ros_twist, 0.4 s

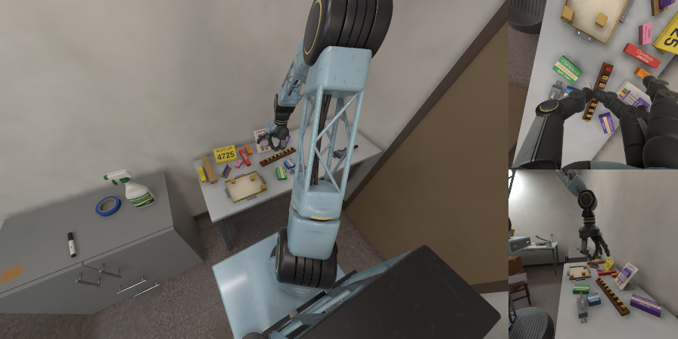R 616 -263 190, 8 4 -100, 93 35 9, 0, tips 0 -13 175, 30 94 176, 0 8 177, -30 99 175. Camera 9 169 888, 57 -29 -77, -45 -89 0

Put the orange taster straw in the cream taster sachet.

twist: {linear: {x: -0.107, y: -0.207, z: -0.020}, angular: {x: 0.00, y: 0.00, z: -0.39}}
gripper: {position: 0.000}
thumb: {thumb_x: 0.000, thumb_y: 0.000, thumb_z: 0.000}
index: {index_x: 0.000, index_y: 0.000, index_z: 0.000}
middle: {middle_x: 0.000, middle_y: 0.000, middle_z: 0.000}
ring: {ring_x: 0.000, ring_y: 0.000, ring_z: 0.000}
